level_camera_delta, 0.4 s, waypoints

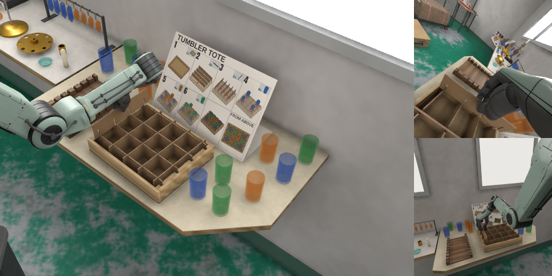R -252 1026 1139, -2 100 7, -78 -6 62, 0, tips 20 46 148, 30 64 149, 8 63 150, -13 51 67. Base. Camera 1160, 3 72 70, 100 -3 0

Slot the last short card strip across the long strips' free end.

R499517499501500500501t501510496i499496498m499495497r500500501 B500500500
